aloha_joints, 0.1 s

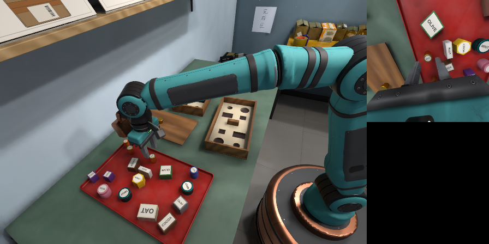R joints -8 17 86 0 77 23, 818 100 76, 0 0 -100, 26 97 0, 38. Base. Camera 574 490 584, 20 -72 -66, -98 -20 -7
[-0.132, 0.292, 1.493, -0.001, 1.352, 0.396, 0.35, 0.000, 0.000, 0.000]

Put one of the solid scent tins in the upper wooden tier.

[-0.132, 0.297, 1.522, -0.001, 1.318, 0.396, 0.35, 0.000, 0.000, 0.000]
